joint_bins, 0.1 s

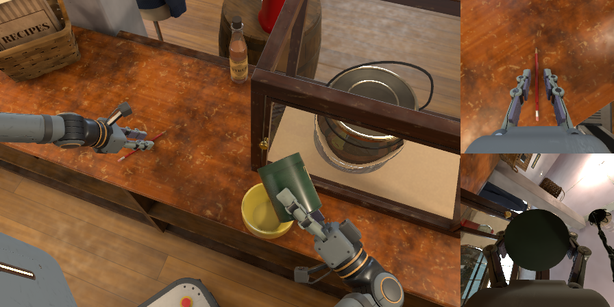R joints 20 -5 51 96 -97 -48, 471 52 246, -11 97 22, -48 -25 84, 82. L joints -48 52 98 21 -15 -147, 310 448 29, 57 3 -82, 5 -100 0, 26. Torso joints 846. Camera 276 -101 878, 21 40 -89, 83 -56 -5

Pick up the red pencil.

128 128 128 128 128 128 175 121 132 130 113 129 147 62 128
